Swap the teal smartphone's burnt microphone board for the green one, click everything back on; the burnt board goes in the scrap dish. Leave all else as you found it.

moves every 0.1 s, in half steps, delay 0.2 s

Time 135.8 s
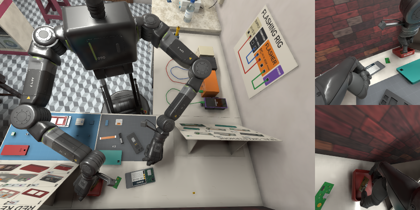C564 R441701235500600500444500417035t515513612i515581613m507543571r490540562l478540556e389643300 L501693265459587473501530595000t521456580i518452624m506457574r490459567l478462560e564634362

R499498504t500500499i500501500m500500503r500500504l501499504
R501476504t500503499i500498500m500500502r500500502l500499502
R509452504t500505499i500495499m500500498r500501498l500500499
R542446506500492500500r500500497e525472492
R575466514500484500500r500500497l501500497e553480493
R582488516500482500500t500497500i500503500m500500503r500500503l500499502
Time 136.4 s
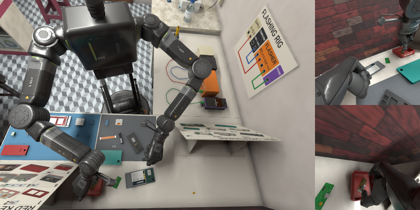C564 R442696235500600500444500417030t515516612i515578612m507543572r490540564l479540558e388641300 L501693265459587473501530595000t521456580i518452624m506457574r490459567l478462560e564634362

R551496511t500500499i500501499m500500502r500500502l500499501
R516498504500496500500t500501499i500499499m500500498r500501499l500501499
Rt500498499i500502499m500500499r500500499l501500499
Rt500497498m500500502r500500502l500500502
Rt500497499r500500502
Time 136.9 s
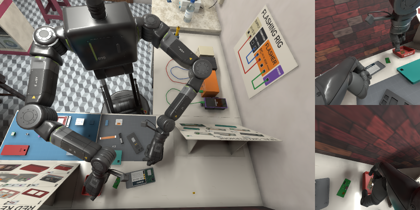C564 R455693237500600500452500412029t515517611i516577611m507543571r490540563l479540557e397639298 L501693265459587473501530595000t521456580i518452624m506457574r490459567l478462560e564634362

Rr500500502l500500502
R496498501
R488496499500504500500
R492498500
R532502506500494500500
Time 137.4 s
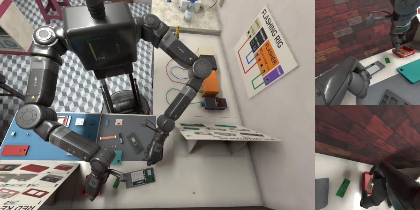C564 R454693237500600500452500412033t515514610i515580611m507543574r490540566l479539559e397639298 L501693265459587473501530595000t521456580i518452624m506457574r490459567l478462560e564634362

R571508513500484500500
R588516518498480500500
R571526513498484500500
R541538508
R513538505
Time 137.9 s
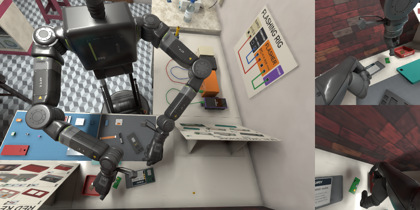C564 R466696238500600500459500409033t515513610i515580611m507543574r490540566l479539559e404640299 L501693265459587473501530595000t521456580i518452624m506457574r490459567l478462560e564634362

R500524502
hold
R498498501
hold
hold
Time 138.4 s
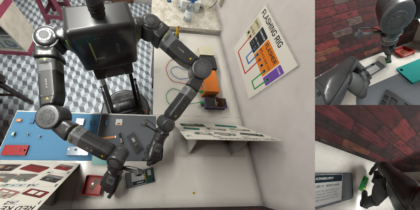C564 R469702238500600500462500408033t515513610i515580611m507543574r490540566l479539559e409643301 L501693265459587473501530595000t521456580i518452624m506457574r490459567l478462560e564634362

R498506501
R498514500500502500500
R498520501
R498520501500502500500
R498516501500502500500e510502502
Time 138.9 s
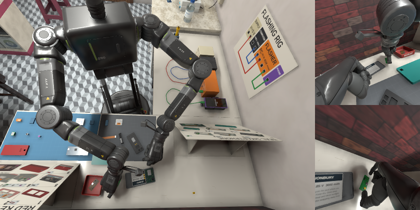C564 R469704238500600500461500408033t515513610i515580611m507543574r490540566l479539559e409644301 L501693265459587473501530595000t521456580i518452624m506457574r490459567l478462560e564634362

R500512502
R500506502
R500506502
hold
hold
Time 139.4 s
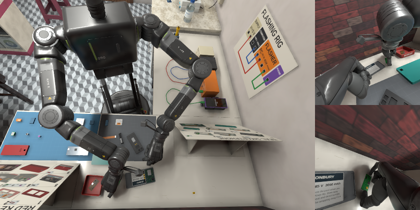C564 R469706238500600500460500408033t515514609i515580610m507543574r490540566l479539559e411645302 L501693265459587472501530595000t521456580i518452624m506457574r490459567l478462560e564634362

Rt501503497i501496497
Rt501504497i501495497
Rt501505498
hold
Ri500497500
Rt500504499i500495499m500500497r500500497l500500497
Ri501495499
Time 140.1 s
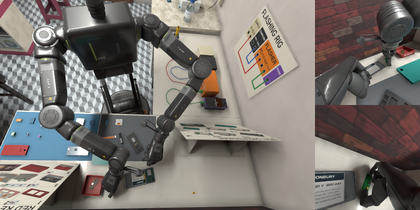C564 R469707238500600500460500408029t516516607i516577607m507543574r490540566l479539559e411645302 L501693265459587473501530595000t521456580i518452624m506457574r490459567l478462560e564634362

R498498501t500504499m500500497l501500497
R498494501m500500497r500500497l501501498
R498490501
R498484501m500500497r500500497l500500498
R498478501i500494499m500500497r500501497l500500498
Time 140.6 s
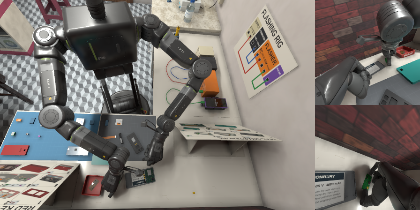C564 R469707238500600500460500408029t516517607i516578608m507544570r491540562l479540556e411645302 L501693265459587473501530595000t521456580i518452624m506457574r490459567l478462560e564634362

R498478501
R500484502m500500497l500501498
hold
Rm500501498r499501499l500501499
R498498501
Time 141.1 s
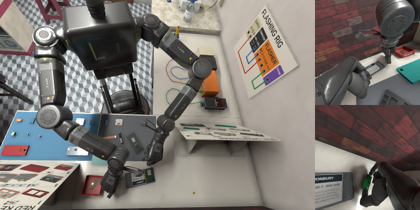C564 R469703238500600500460500408029t516517607i516578608m507544565r491541558l479540553e410643301 L501693265459587473501530595000t521456580i518452624m506457574r490459567l478462560e564634362

hold
R501480502
R507456504
R515450506500490500500
R519468507500476500500 L498498501
R521490507500466500500
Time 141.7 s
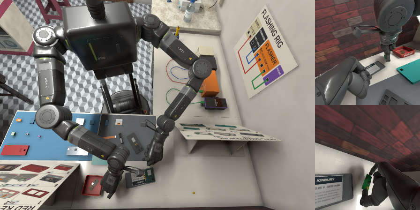C564 R470699238500600500460500408029t516517607i516578608m507545564r490542558l478541552e410642301 L501693265459587473501530595000t521456580i518452624m506457574r490459567l478462560e564634362

R521498505500462500500
R523502508500460500500e486496497
R527504509500458500500e488496497
R527504509500460500500
R525506508500460498500
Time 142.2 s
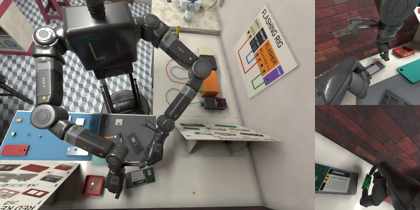C564 R476697240500600500488500401029t516517607i516578608m507545564r490542558l478541552e408640300 L501693265459587473501530595000t521456580i518452624m506457574r490459567l478462560e564634362

R523508508500464498500
R521510507500470498500
R519516507500480500500
R511524505
R503520503
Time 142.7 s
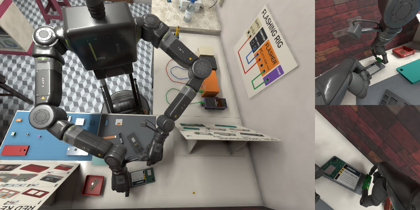C564 R482699241500600500518500402029t516517607i516578608m507545564r490542558l478541552e406641300 L501693265459587473501530595000t521456580i518452624m506457574r490459567l478462560e564634362

hold
R498500501
hold
hold
L491502479
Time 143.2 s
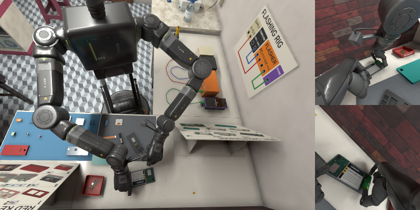C564 R483703241500600500520500402029t516517607i516578608m507545564r490542558l478541552e407643300 L501693265459587473501530595000t521456580i518452624m506457574r490459567l478462560e564634362

L482508454
L473512436
L474514432
L478516441
L482518454500500500500
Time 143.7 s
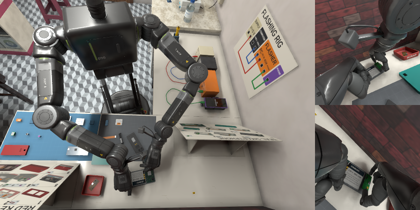C564 R483703241500600500520500402029t516517607i516578608m507545564r490542558l478541552e407643300 L497696254459587473501530595000t521456580i518452624m506457574r490459567l478462560e556634353

R498502501 L490522475
R498506501 L494524490
R498510501 L500522500
R500510502 L500516502
R500510502 L500510502
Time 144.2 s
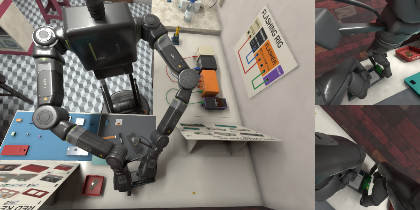C564 R483704241500600500520500402029t516517607i516578608m507545564r490542558l478541552e407643300 L494701248459587473501530595000t521456580i518452624m506457574r490459567l478462560e549635348

R500510502 L498510501
R498506501 Li499499500
hold
R498504500
R500502500t498504499i501494498r500501500 Li499498501
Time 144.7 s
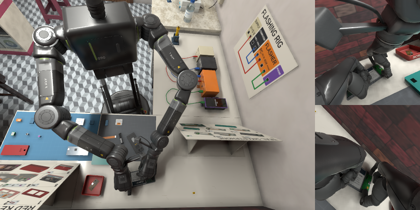C564 R483706241500600500520500402029t516517607i516577608m507545564r490542558l478541552e408645301 L494702248458587472501531595000t521456580i517453624m506457574r490459567l478462560e548637348

R501502502
Rt499504499 Li499497501
R501500504
R497500505
R497500503
R496500501
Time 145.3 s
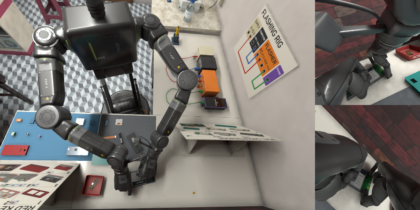C564 R483706241500600500519500402029t515517607i516577607m507545564r490542558l478541552e408645301 L494702248458587472501531595000t521456580i517453624m506457574r490459567l478462560e548637347

R498500501
R500500502
hold
hold
hold
Rt500503499i501496499
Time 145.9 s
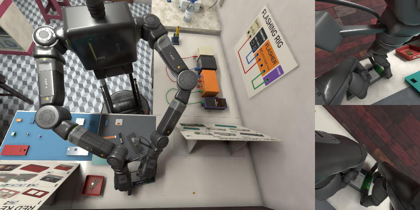C564 R483706241500600500520500402029t515517607i516577607m507545564r490542558l478541552e408645301 L494702248458587472501531595000t521456580i517452625m506457574r490459567l478462560e548637348

Rt500501500i500498500
Rt500499500i500501500
Rt500498500i500501501
Rt499497501i499502503
Rt499497502i499503504
Rt499497503i499504506
R498502501500500500500i499505505 Li499500500
R498502500i499505505 Li500501500
R498500500i499506504
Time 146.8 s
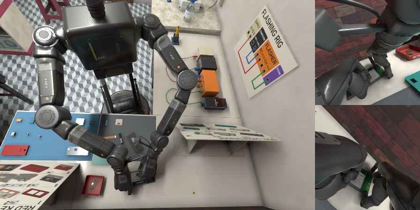C564 R483706241500600500520500402033t514514609i515579610m507545564r490542558l478541552e408645301 L494702248458587472501531595000t521456580i517451625m506457574r490459567l478462560e548637347

R498492500i499507504
R498484501e497486495 Li500502499
R496476499i500506501
R498478500t500499501i501501499 Li500502499
Ri500497497m500499505r500500502l500500503
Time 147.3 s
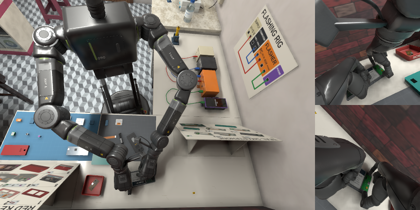C564 R483704241500600500520500402037t514513610i514584615m507545564r490542558l478541552e407644301 L494702247458587472501531595000t521456580i517451625m506457574r490459567l478462560e548637347

Rt500500501i500496497m500499507r500497504l500499503 Li500503499
Ri500497498m500499507r500497504
Rm500500505r500499503l500500502
Rm500500503r500500502l500500502
Rt501500500m500500502r500500502
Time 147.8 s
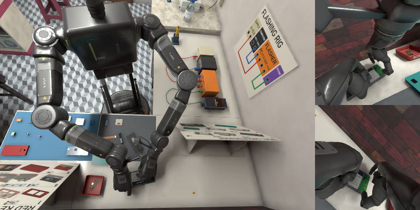C564 R483702241500600500520500402036t514512611i515582612m507543570r490540561l478540555e407642300 L494702247458587472501531595000t521456580i517452624m506457574r490459567l478462560e548637347

Rr500500502l500500502
Rm500500501r500500502 Li500503499
Rr500500502
Rr500500502
Rl501499501 Li500501500
hold
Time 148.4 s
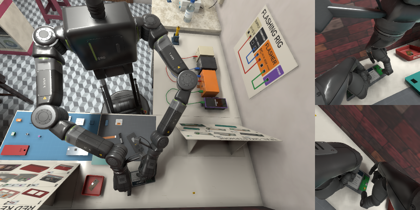C564 R483702241500600500520500402035t515512611i515582612m507543574r490540565l478540558e407642300 L494702247458587472501531595000t521456580i517453624m506457574r490459567l478462560e548637348

R500500502 Li500499500
R498508501l500499501
R498514501
R498518501
R500516502500498500500
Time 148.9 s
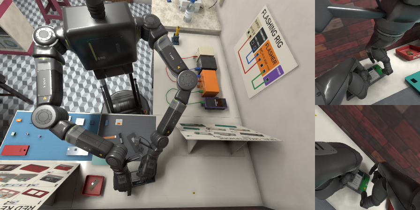C564 R483702241500600500520500402035t515512611i515582612m507543574r490540566l479539559e407642300 L494702247458587472501531595000t521456580i518454624m506457574r490459567l478462560e548637348

R500514502
R500510502
Li499498501
hold
Li499498501
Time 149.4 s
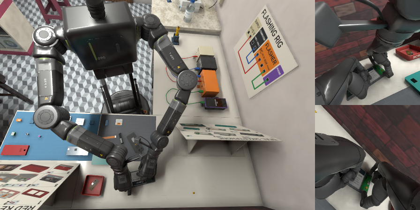C564 R483705241500600500520500402035t515512611i515582612m507543574r490540566l478539560e407644301 L494702248459587472501531595000t521456580i518454624m506457574r490459567l478462560e548637347

Ri500499500
hold
Rt500502497i501497497
Rt501505496i501495496
hold
